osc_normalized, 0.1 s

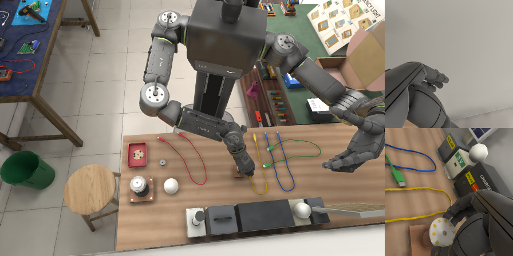R 442 188 62, 0 0 -100, 55 84 0, 37, tips 13 14 104, 20 64 105, 5 64 105, -8 35 48, -19 35 44. L 540 238 563, 15 -98 10, -94 -11 33, 81, tips 13 10 103, 18 -89 104, 3 -89 105, -11 -90 102, -24 -88 86. Base. Camera 767 1 898, -48 -6 -88, -22 97 6

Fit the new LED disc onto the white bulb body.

[0.038, -0.081, 0.098, 0.000, 0.000, -0.049, 0.44, 0.000, 0.000, 0.000, 0.000, 0.000, 0.000, 0.000, 0.000, 0.000, 0.000, 0.000, 0.000, 0.000, 0.000, 0.000, 0.000, 0.000, 0.000, 0.000, 0.000, 0.000, -1.00, 0.000, 0.000, 0.000, 0.000, 0.000, 0.000, 0.000, 0.000, 0.000, 0.000, 0.000, 0.000, 0.000, 0.000, 0.000, 0.000, 0.000, 0.000]
